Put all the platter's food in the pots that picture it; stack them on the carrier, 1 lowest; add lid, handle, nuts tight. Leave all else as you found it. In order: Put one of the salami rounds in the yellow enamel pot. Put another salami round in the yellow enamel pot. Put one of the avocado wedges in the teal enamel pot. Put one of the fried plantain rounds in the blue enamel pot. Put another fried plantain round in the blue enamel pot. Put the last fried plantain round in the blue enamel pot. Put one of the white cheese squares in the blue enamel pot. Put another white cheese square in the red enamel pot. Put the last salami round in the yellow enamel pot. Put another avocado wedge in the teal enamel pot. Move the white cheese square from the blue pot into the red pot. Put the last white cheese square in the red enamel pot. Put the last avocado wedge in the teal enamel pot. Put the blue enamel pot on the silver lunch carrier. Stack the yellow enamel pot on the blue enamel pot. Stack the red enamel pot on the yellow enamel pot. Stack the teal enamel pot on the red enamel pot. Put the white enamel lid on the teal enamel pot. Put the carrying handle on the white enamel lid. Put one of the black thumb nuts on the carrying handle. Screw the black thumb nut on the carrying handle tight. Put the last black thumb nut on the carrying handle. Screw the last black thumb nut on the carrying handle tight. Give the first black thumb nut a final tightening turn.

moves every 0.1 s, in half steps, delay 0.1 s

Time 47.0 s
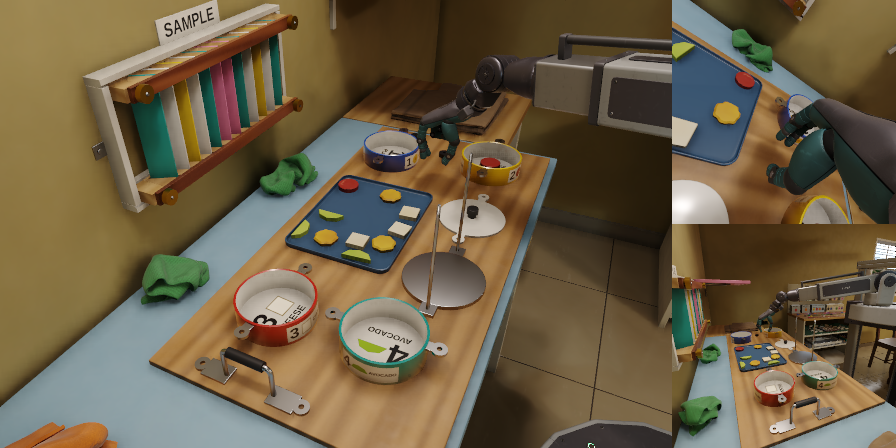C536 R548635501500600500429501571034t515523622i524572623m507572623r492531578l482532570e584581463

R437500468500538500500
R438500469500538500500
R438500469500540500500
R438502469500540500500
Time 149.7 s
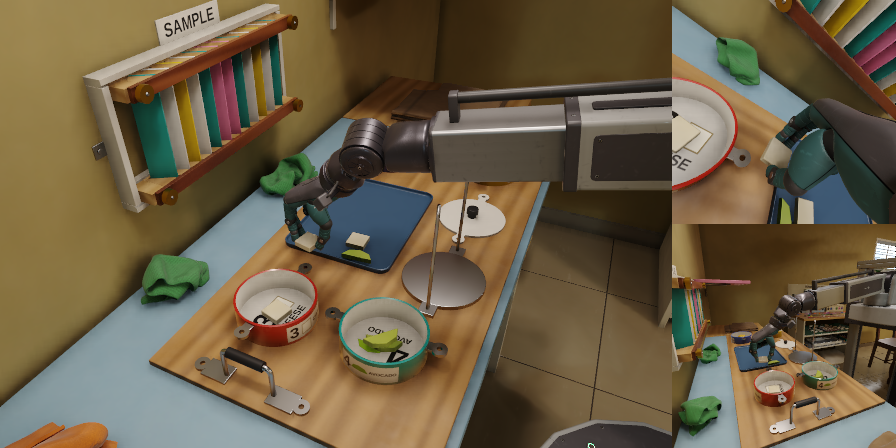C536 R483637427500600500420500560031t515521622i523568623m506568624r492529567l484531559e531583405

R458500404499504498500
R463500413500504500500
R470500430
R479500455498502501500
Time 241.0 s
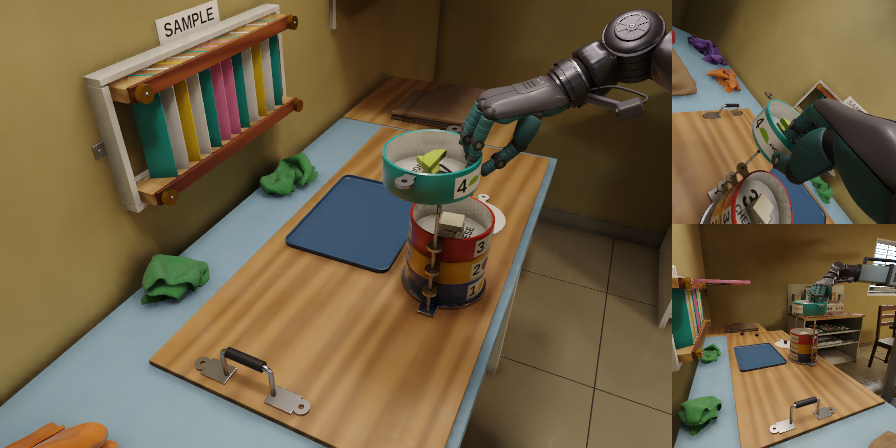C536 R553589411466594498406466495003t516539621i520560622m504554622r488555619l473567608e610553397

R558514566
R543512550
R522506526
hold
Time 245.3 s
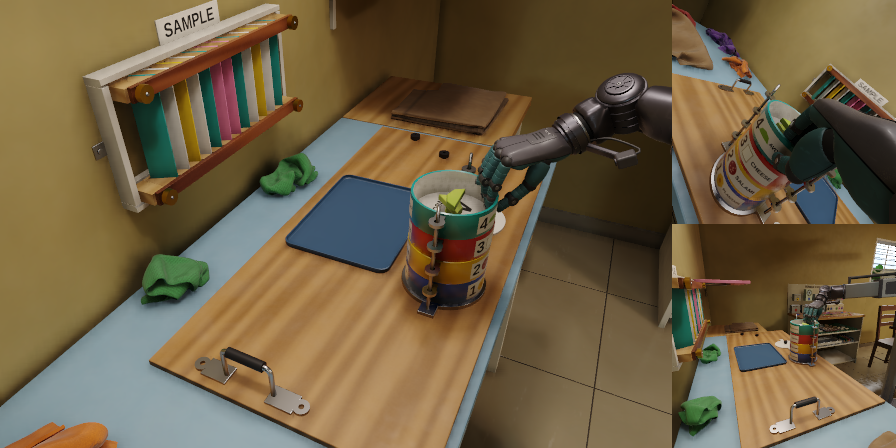C536 R562614422464593495407464489003t515539621i520560622m504554622r488555619l473567608e618575410

R499502498t500503499i500498500m500499500
Rt500499500i499500500m500501500r500501500l500501500
Ri499500500
Rt500499500m500501500r500501500l500501500
Ri500500499m500501500r500502500l500502500
Rt500497500i500502499m500503500r500503500l500504500
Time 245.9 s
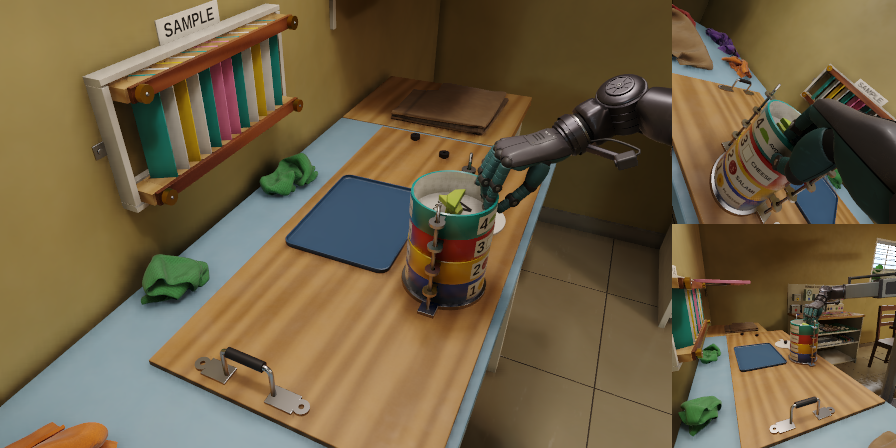C536 R562614422464593496408464489006t516537622i520563623m504555623r488556619l473568608e618575410

Rt499491500i501508500m500509500r500508500l500506500
Rt499490500i501510501m500512500r500509500l500505500
Rr500508500
Rt500497500i501503500l499500500
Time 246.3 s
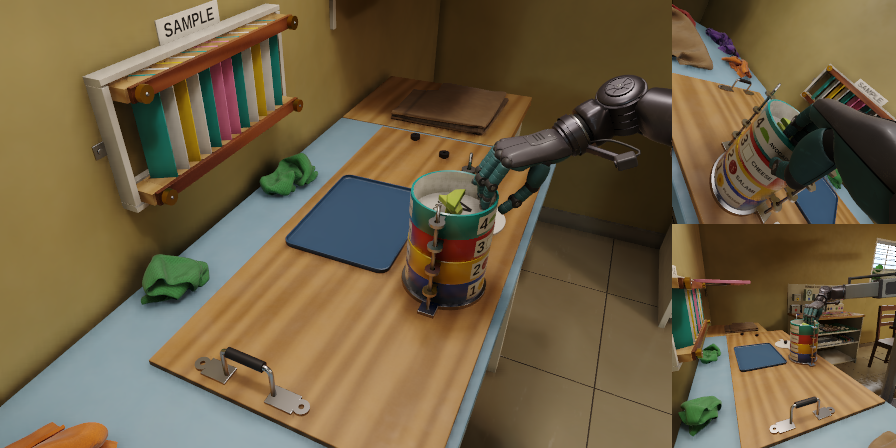C536 R562614422464593496408463489024t515529622i520571623m504565623r488565619l473575608e618575410

Ri501500500l500498500
Ri500498500l500498500
Rl500498500
Ri500497500l500498500
Ri500497500l500498500
hold
R497494500
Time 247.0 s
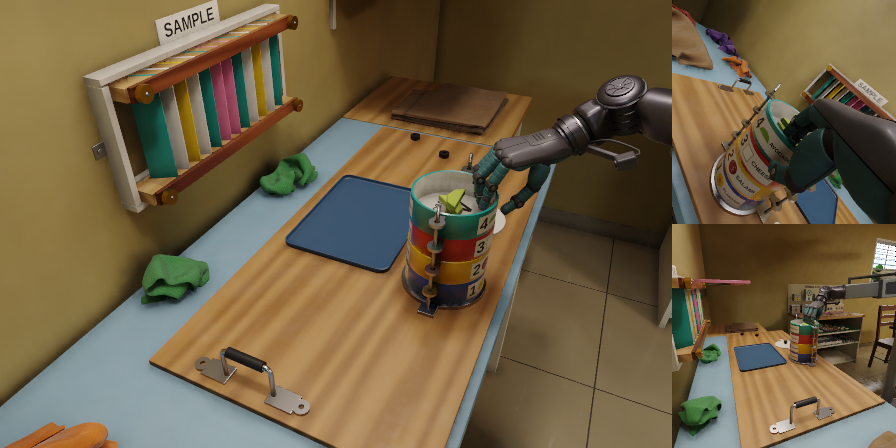C536 R562614422464593496408463489026t515527622i521569623m504568623r488568619l473571608e618575410

R497474500
R500454500502502499500
R514450507500502494500
R532456515499502487500
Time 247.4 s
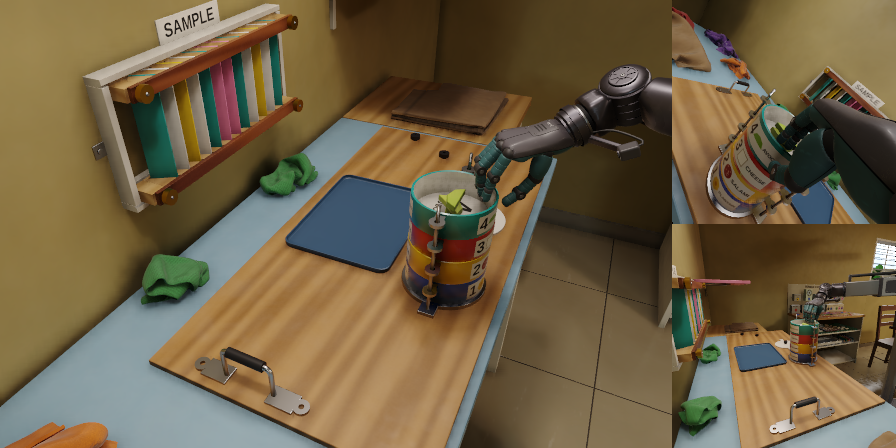C536 R562607422464593496407464489026t515527622i521568623m504568623r488568619l473571608e619568410

R557474530502506477500
R579490540502508472500
R589498545501508467500
R586500544502508466500
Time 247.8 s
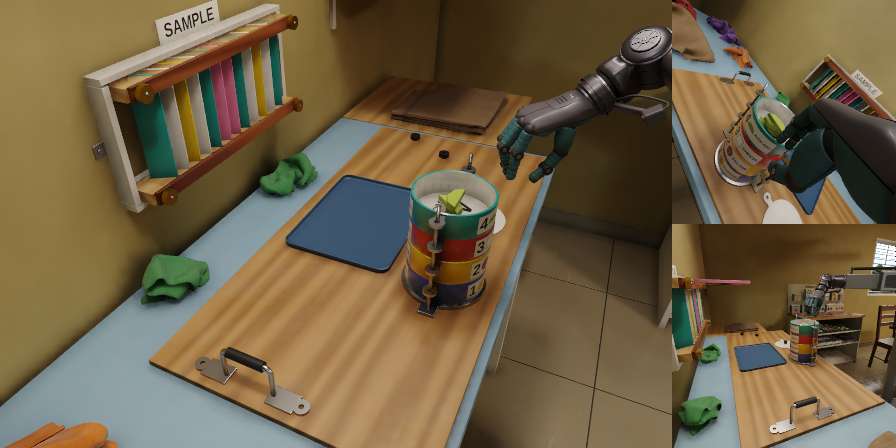C536 R577603429480598498402480493026t515527622i521568623m504568623r488568619l473571608e626559415

R572500538502506472500
R556500528502506477500
R531500518501504486500
hold
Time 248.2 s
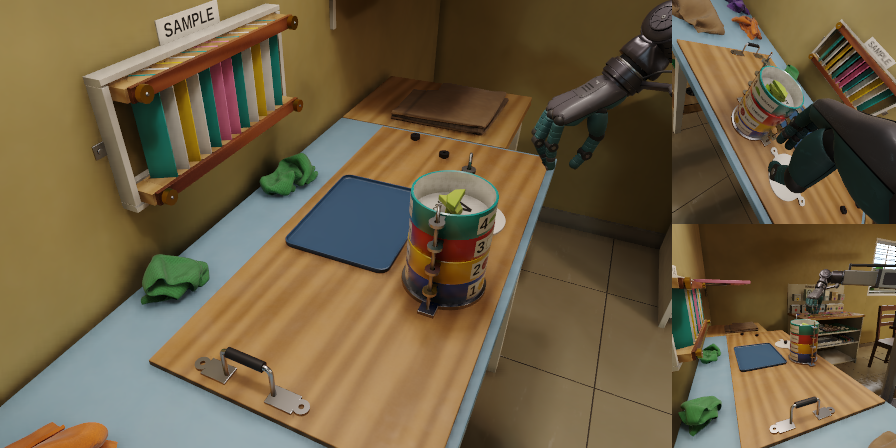C536 R593603437499600500400499498026t515527622i521568623m504568623r488568619l473571608e631555419

R499500498
hold
hold
hold
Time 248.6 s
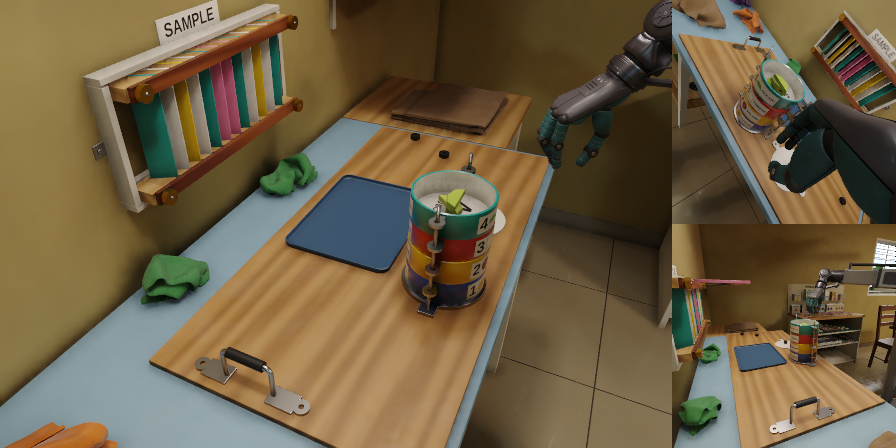C536 R593603437500600500400500498026t515527622i521568623m504568623r488568619l473571608e631554419

B502497500
B509489500
B518478500
B527467500
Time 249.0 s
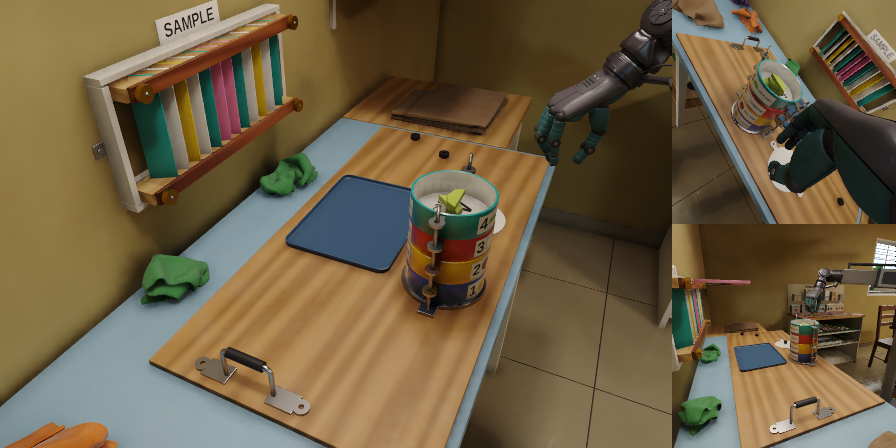C536 R590602441500600500400500498026t515527622i521568623m504568623r488568619l473571608e627555424

B533459500
B536456500
B536456500
B533459500
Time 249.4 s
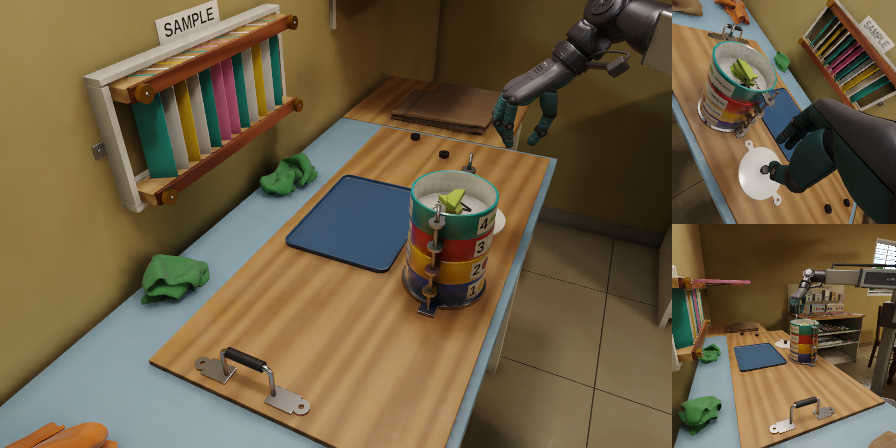C536 R576603462500600500400500498026t515527622i521568623m504568623r488568619l473571608e613554443

B527467500
B519477500
B509488500
hold
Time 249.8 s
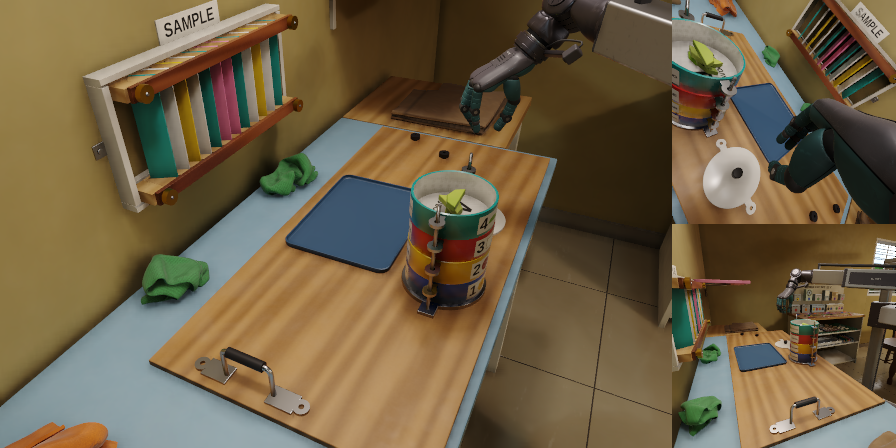C536 R567603473500600500400500498026t515527622i521568623m504568623r488568619l473571608e606554454

hold
hold
hold
hold
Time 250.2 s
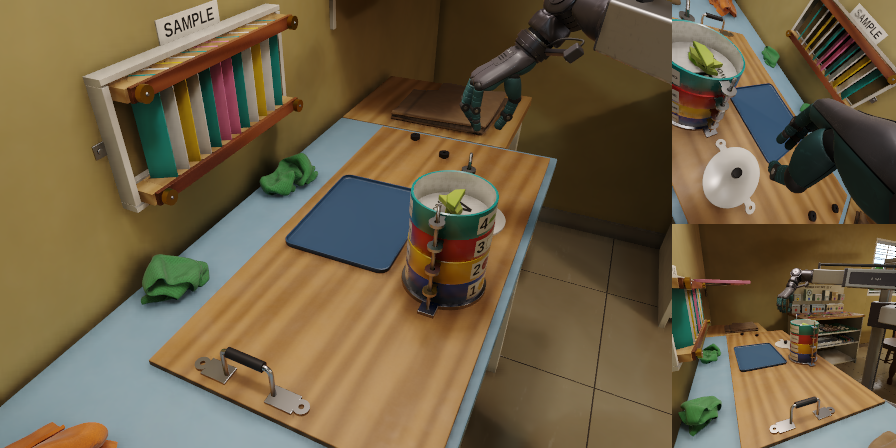C536 R568603472500600500400500498026t515527622i521568623m504568623r488568619l473571608e606554454

R497500500
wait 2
Ri500501500
Rt500495502i500508501m500504501r500499500
Rt500483503i501520500m500514502r501488495l501493500
Rt500472502i502529498m501526502r502476483l505477492
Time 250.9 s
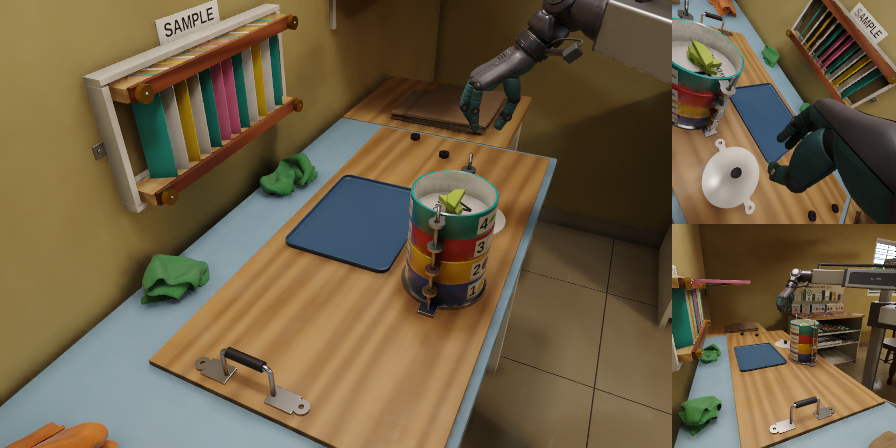C536 R568603473500600500400500498039t515521624i521577624m504573624r488565618l473569608e606554454

Rt501472499i503526495m502530499r503468466l508468478
Rt500479497i502516496m502523498r500476467l507473468
Rr501489481l504485475
Rr501498495l503495485
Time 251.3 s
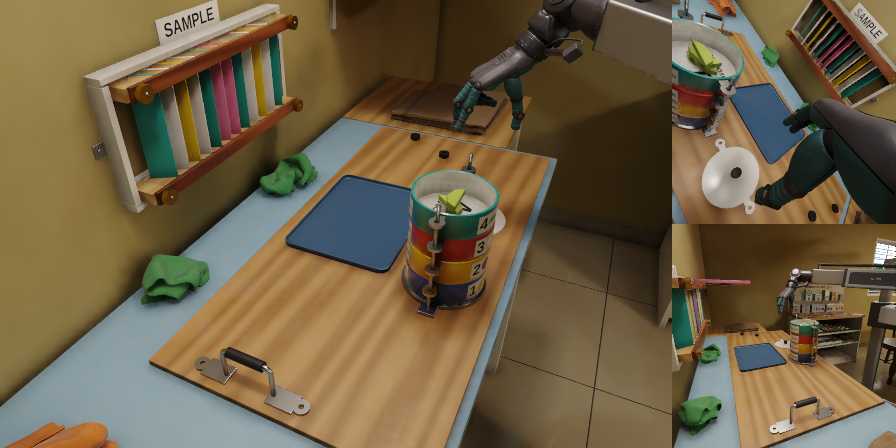C536 R568603473500600500400500498093t515492622i524603619m506604623r490532581l479535580e606554454

Rr501500498l502499493
R497510500t500503500i500498501m500498500r501500496l502499495
R496536498t500507500i500495502m500494500
R496566498t500510500i500492502m500491500
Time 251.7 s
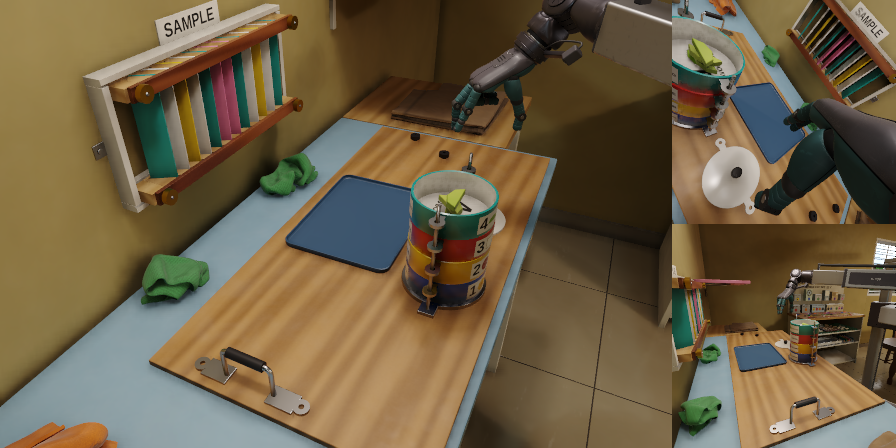C536 R568606473500600500400500498093t515494622i524601620m506603623r491532579l481532571e606557454

R496590498t500510500i500490503m500490500
R497602500t500510500i500491502m500489500
R494606500t500511500i500492501m500489500
R494602500t500510500i500492501m500489500
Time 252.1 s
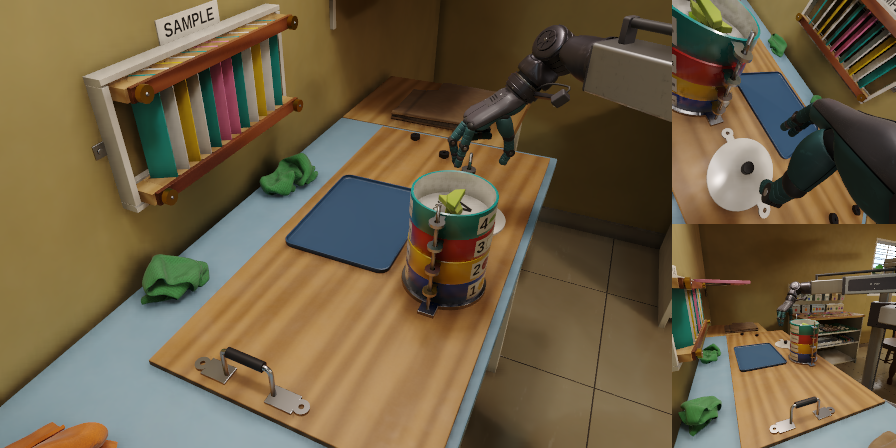C536 R568627473500600500400500498067t515507622i524589623m506589623r491532578l481532571e605575455

R496586498t500508500i500491500m500489500
R499562498t500506500i500490500m500489500
R499530498t500505500i500490500m500495500
Rt500505500i500495500m500495500
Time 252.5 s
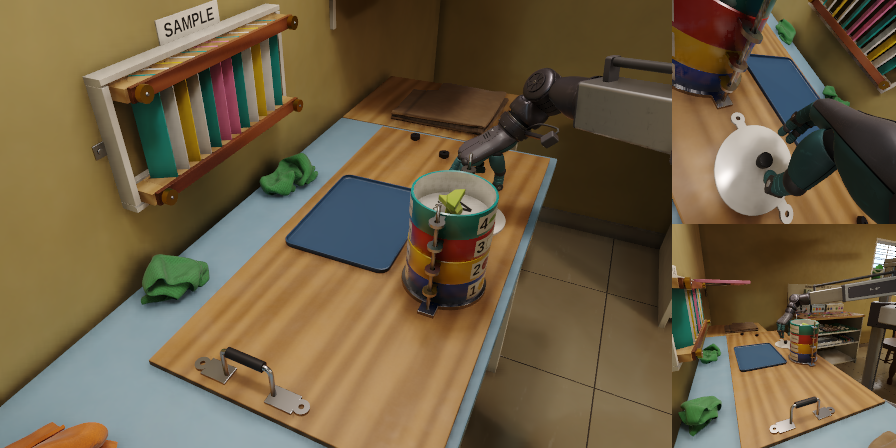C536 R567641473500600500400500498046t515516622i524577623m506576623r491532578l481532571e605587455

Rt500506500i500496500
Rt500499500m500496500l501500499
Rt500495500i500499500m500499500l501500500
Rt500498500i500499500
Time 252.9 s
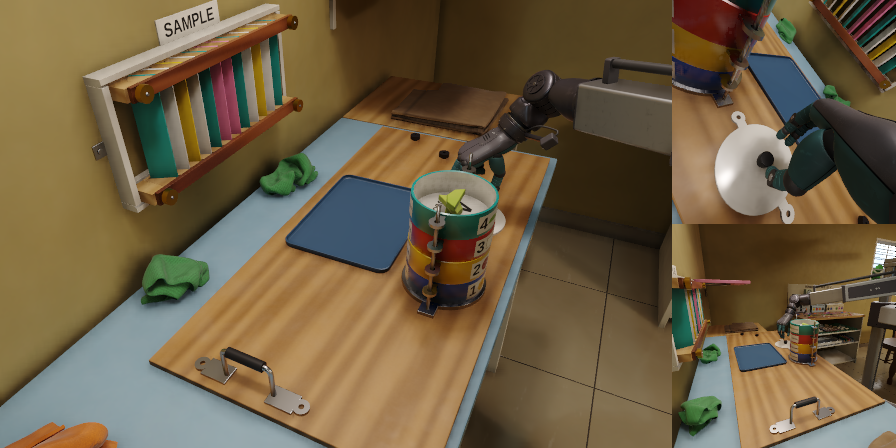C536 R567641473500600500400500498040t515519622i524574623m506573623r491532578l482532570e605587455

R499502498t500504500
R500510497t500505500
R500514497i500498500m500499500
Rt500502500i500501500m500501500
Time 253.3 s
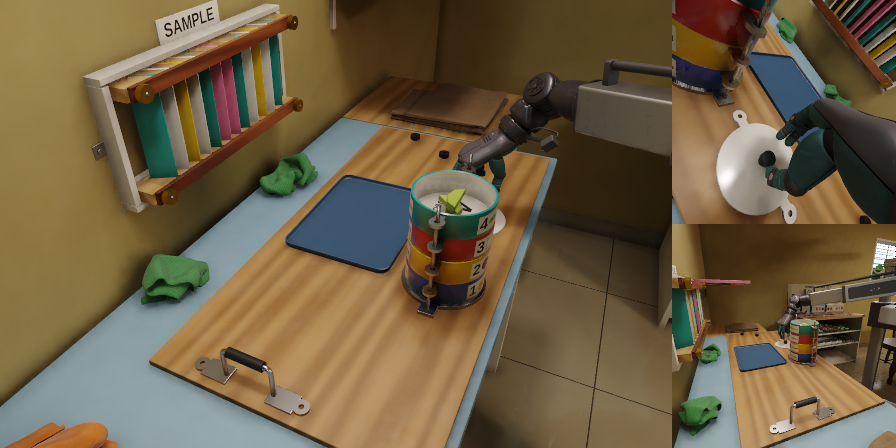C536 R568643472500600500400500498037t515521622i524573623m506573623r491532578l482532570e605588454

R499508498i500501500m500500499
R499520498i500501500
R497532500
R497532500m500500501
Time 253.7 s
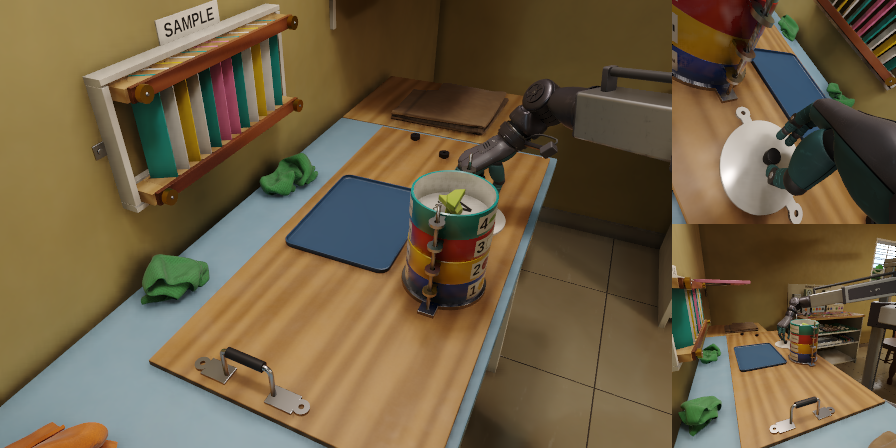C536 R568647472500600500400500498037t515521622i524573623m506573622r491532578l482532570e605592454

R499524498m500500501
R499510498
hold
Rt500501500i500499500m500499500
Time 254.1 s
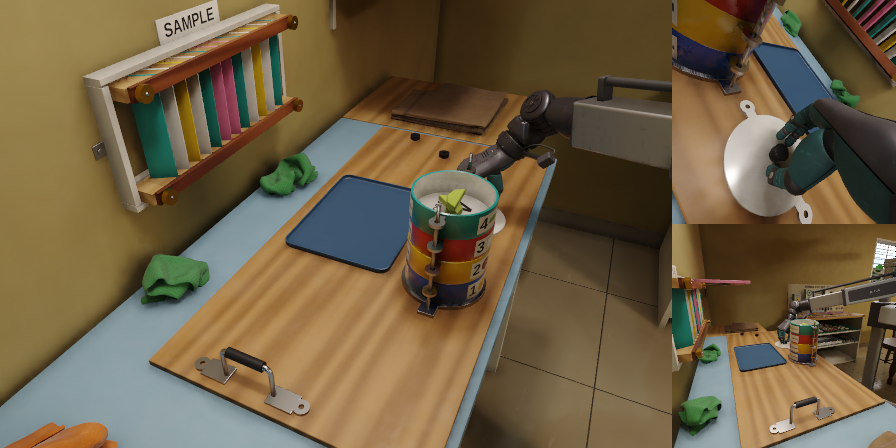C536 R568650472500600500400500498036t515522622i524573623m506573623r491532578l482532570e605595454

Rt500505500i500496500m500495500
Rt500505500i500495500m500494500
Rt500505500i500495500m500494500
Rt500505500i500495500m500494500
Rt500505500i500495500m500494500
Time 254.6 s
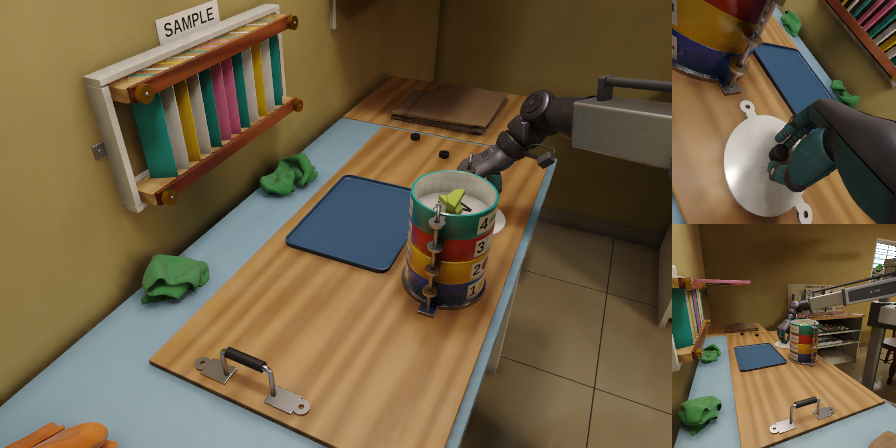C536 R568650472500600500400500498023t515528622i524567623m506565623r491532578l482532570e605594454

Rt500505500i500494500m500494500
Rt500500499i500494499m500499499
Rt500499499i500495499
Rt500506499i500499500m500496499
Rt501513497i499498500m500493499r500499497l501500498
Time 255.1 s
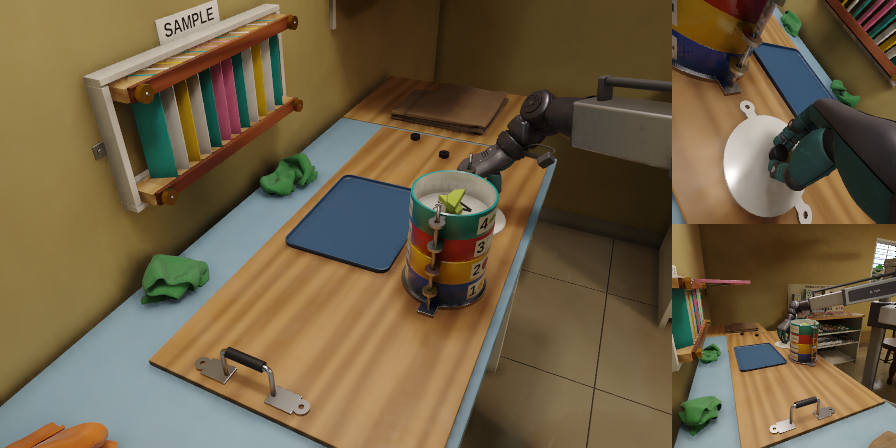C536 R568650472500600500400500498018t515528622i524561623m506562623r491532578l482532570e605594454

Rr500499496l502499496
Rt501512496i499496499m499493497r500499496
R497502500t501512496i499495499m499492497r500499496l502499496
Rr500499496l501499496
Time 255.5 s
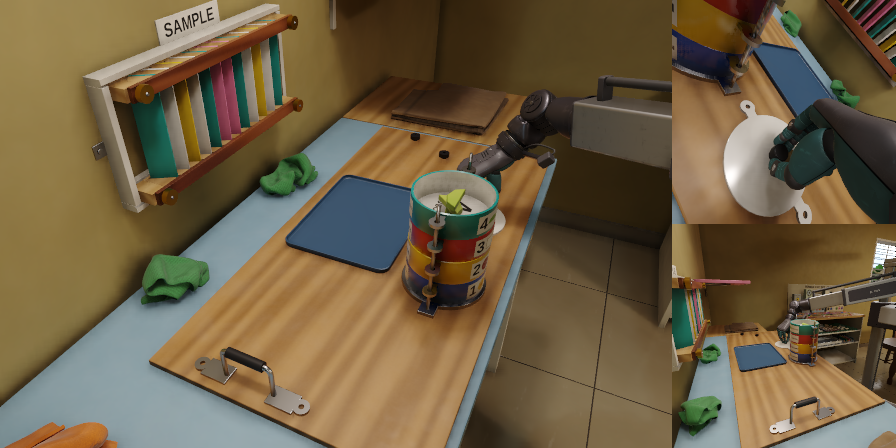C536 R568650472500600500400500498016t516530622i524562623m506561623r492531574l483531566e605595455

Rt501513496r500499496l501499496
Rt501515495i499494498m500492496r500499496l501500496
R499500498t501516495m500491496r500499496l501500497
R499486498r500499496l501500497
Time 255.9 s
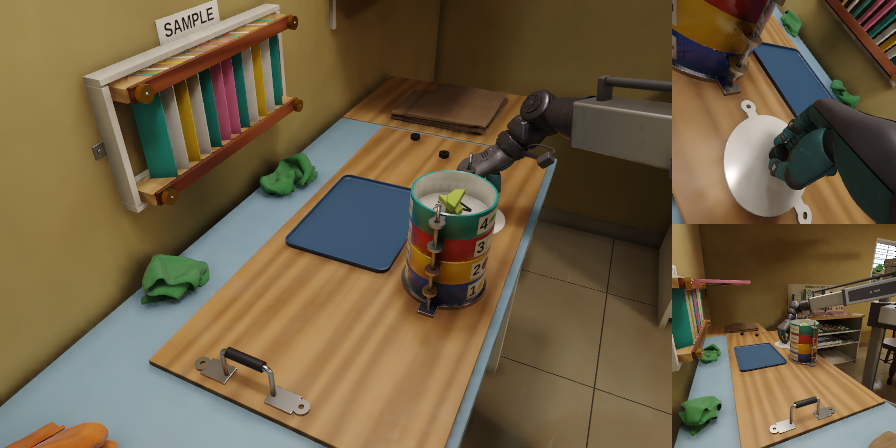C536 R568650472500600500400500498016t516530622i524562622m506561623r492529570l483530561e605595454

R497466500r500499496
R493452501r500500496l500501498
R486448502
R466442506r500500497l500501499
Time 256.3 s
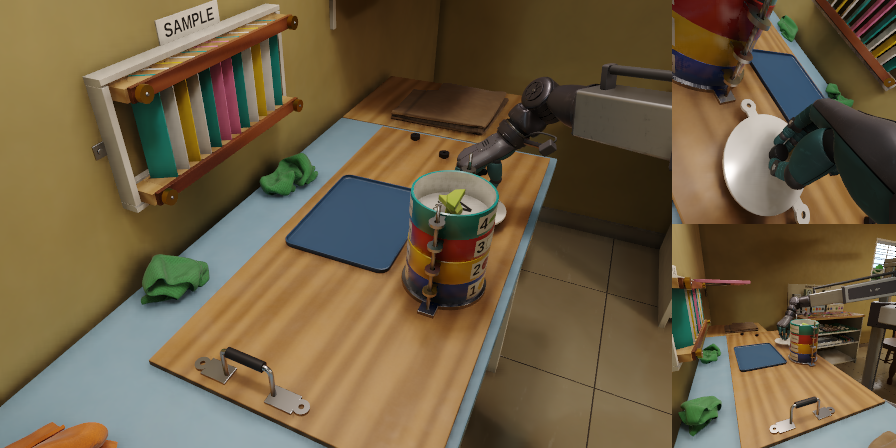C536 R566641473500600500400500498016t516531622i524562622m506561623r492529566l483531557e604587455

R443434510r500500497
R427428513500498500500
R422426514
R421424513
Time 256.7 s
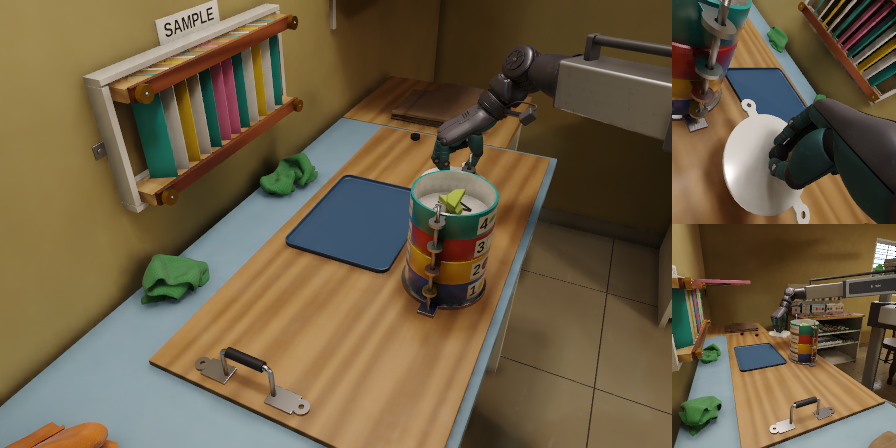C536 R552626475500600500400500497016t516531622i524562622m506561623r492529564l483531557e592574458

R422424514
R421424513
R422424514500498500500
R422422514
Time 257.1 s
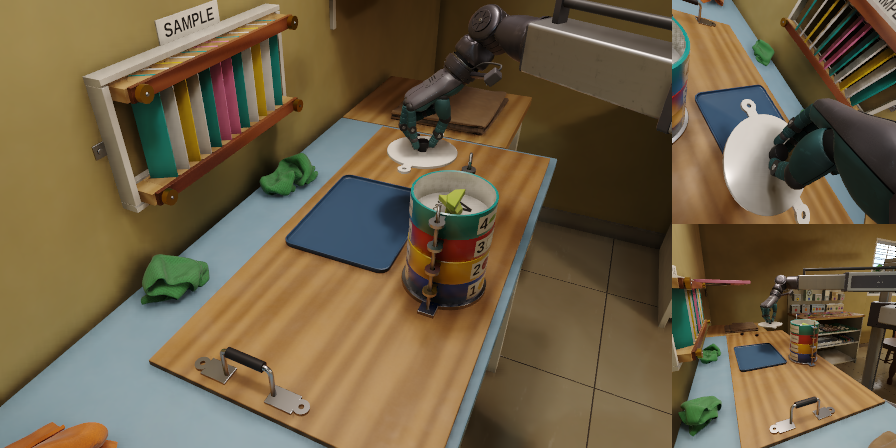C536 R536610479501600500400501497016t516531622i524562622m506561623r492529564l483531557e577560462

R423422512
R428422499501500502500
R436420481
R467432449501498502500t500516495i499494499m500490496
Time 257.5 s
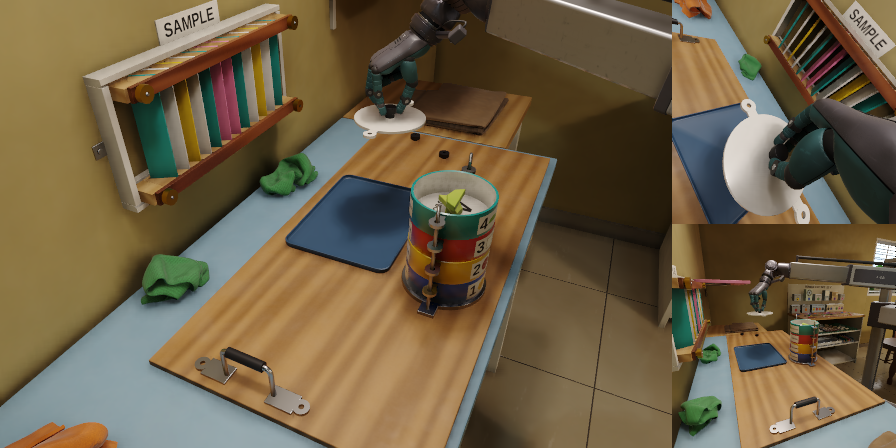C536 R522595479501600500400501496016t516531622i524562622m506561623r492529564l483531557e565549464

R501452419
R529472406
R544490401
R551498403
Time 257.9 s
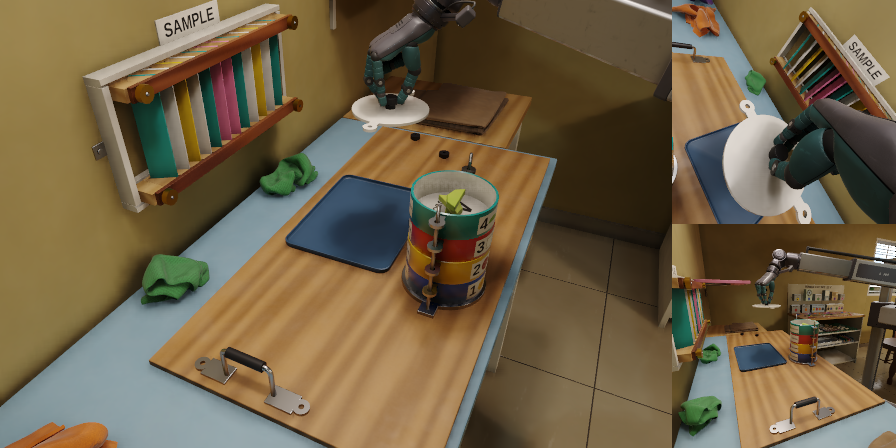C536 R524586463500600501400500495016t515531622i524562623m507561623r492529564l483531557e565540451

R553500406499498498500
R553500406
R552500404
R552500404
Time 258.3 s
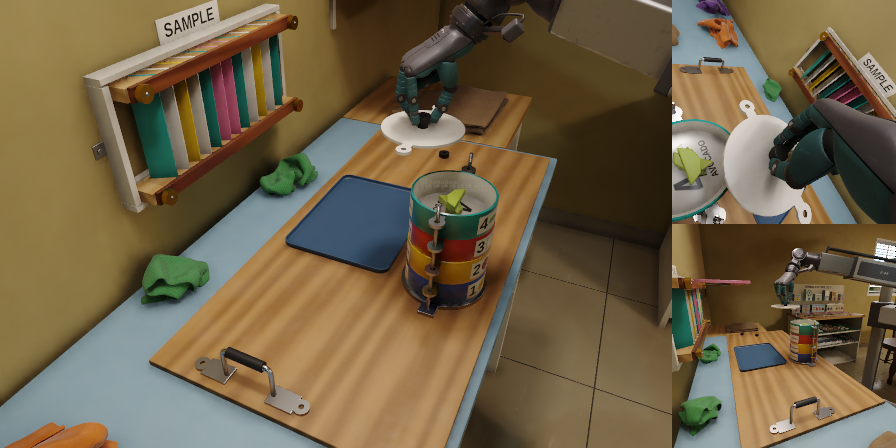C536 R536586442500600501400500495016t515531622i524562623m507561623r492529564l483531557e577540431

R551500406497498500500
R538516430m499489495
R518540463
R505538488
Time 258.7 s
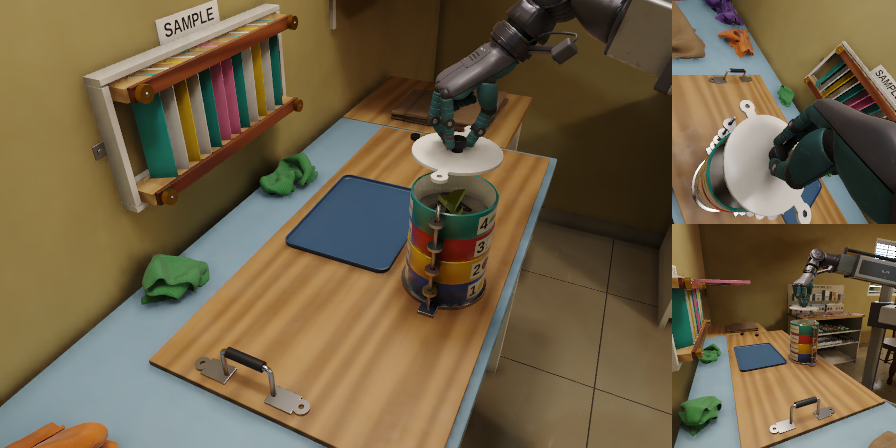C536 R545590424500600500400500494016t515531622i524562623m507561623r492529564l483531557e589544412

R499518498
hold
hold
hold
hold
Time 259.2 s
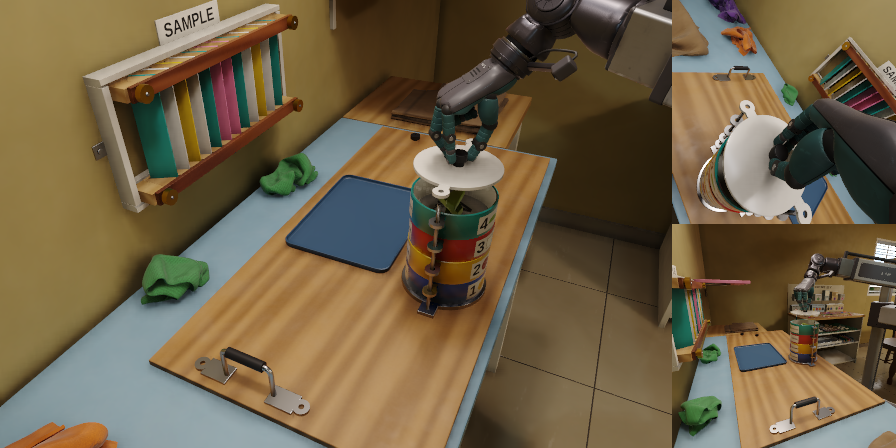C536 R546592424500600500400500494016t515531622i524562623m506561623r492529564l483531557e589546412

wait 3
R497512500502500499500
R497522500
R497516500502500499500
hold
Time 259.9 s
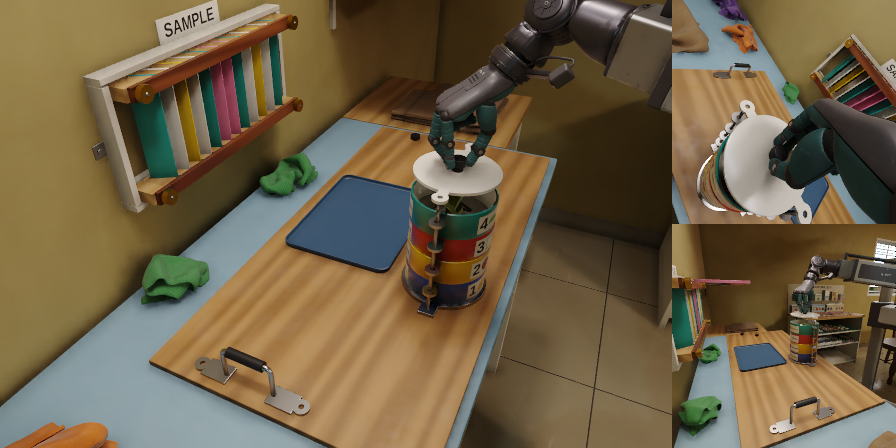C536 R545595424501600500400501494016t515531622i524562623m506561623r492529564l483531557e589549411

hold
hold
R499506498
R497510497
R496514498
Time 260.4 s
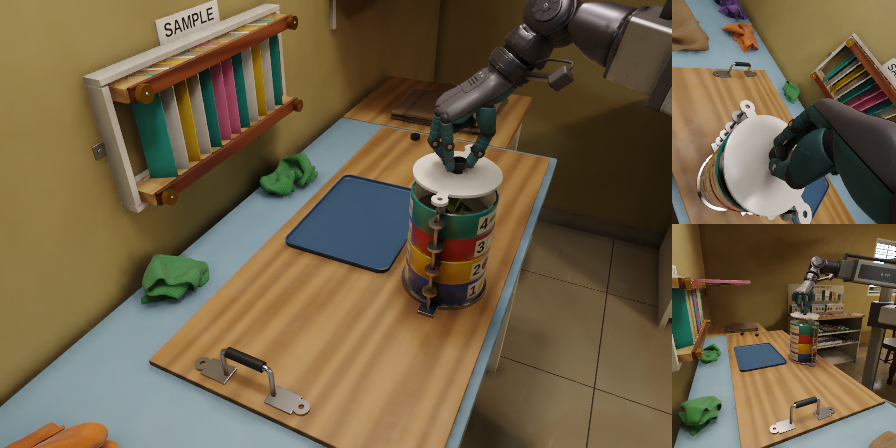C536 R546596424501600501400501494016t515531622i524562623m506561623r492529564l483531557e589550411

R497514500
R500514500
R500514500t501515495m499488495
hold
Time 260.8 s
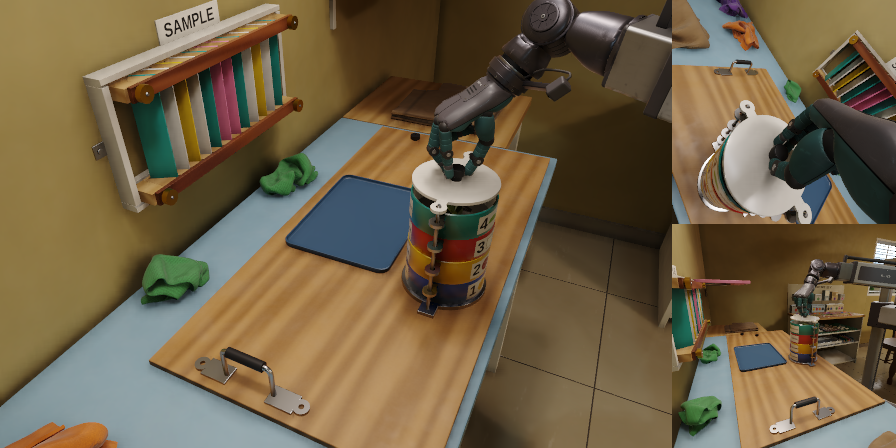C536 R546599424501600501400501494016t515531622i524562623m506561623r492529564l483531557e589552411

R497502500
hold
hold
R497506500
R497514500497498500500
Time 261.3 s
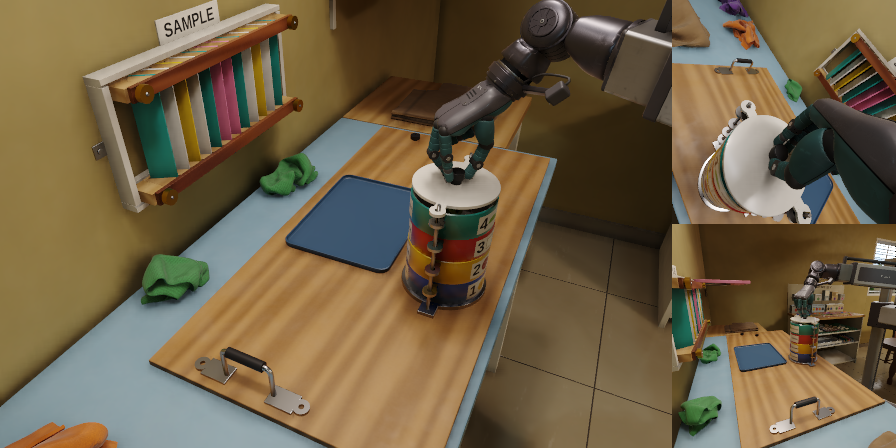C536 R545600424501600501400501494016t516530622i524561623m506561623r492529564l483531557e589553411

R497516500
R498514501499498498500
hold
R497504500t500512496i499496499m500491496
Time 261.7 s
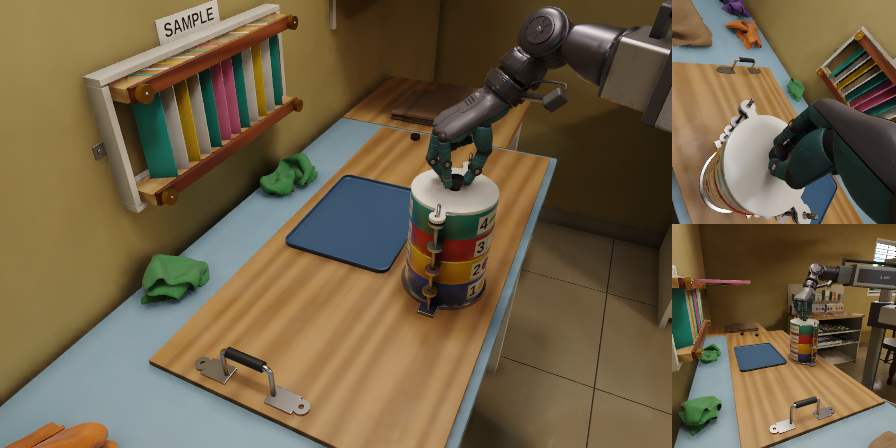C536 R545603424501600499400501492015t516530622i524561623m506561623r492529564l483531557e589555412

R497504500t500504499i500499500m500497499r500500499
Rt500499500i500501500m500501500r500500501
Rr499500500
Ri500501500m500501500r500500499
Rt500499500i500501500m500501500r500500499
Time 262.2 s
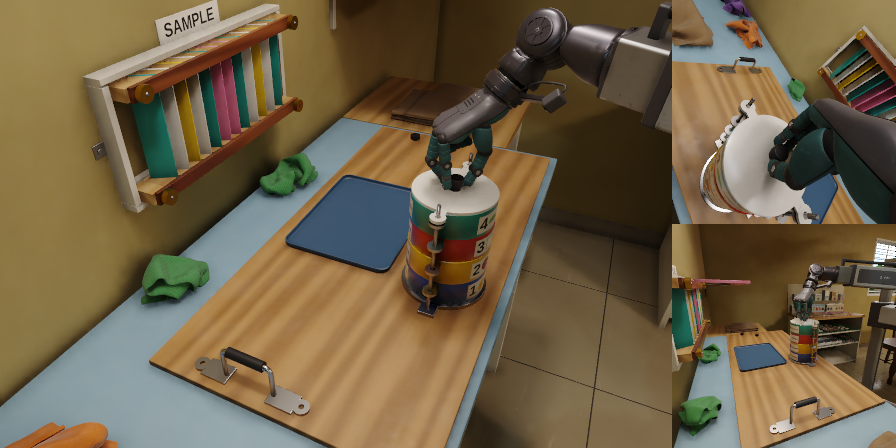C536 R545604424501600499400501492019t516528623i524563623m506562623r492529565l483531557e588555412

Rt500497500i500506500m500503500
Rt500494500i500507500m500509500r500500503l500500503
Rt500493500i500509500m500510500r499501507l500500505
Rt500496500i500505500r499501505l500501510
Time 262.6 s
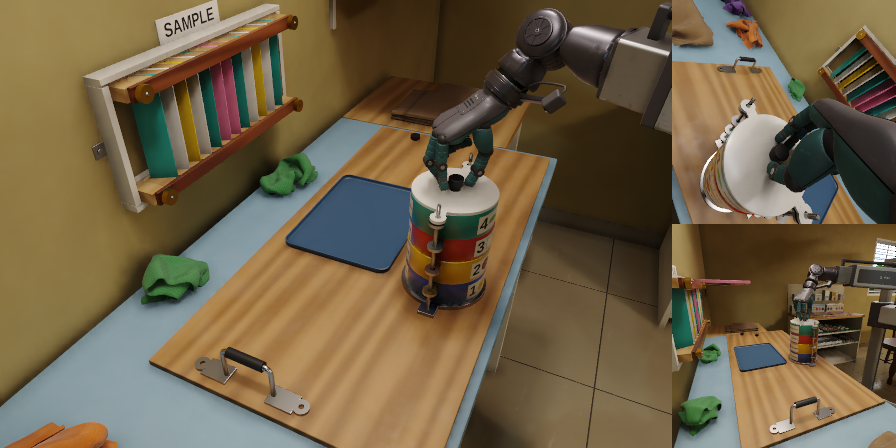C536 R545604424501600499400501492032t516523623i524570623m506570623r492529568l483531559e588555412

Rl500501506
Rr500501503l500500503
Rr500501503l500500502
Rr500501503l500501502
Rr500501503l500501502
Rr500501503l500501502
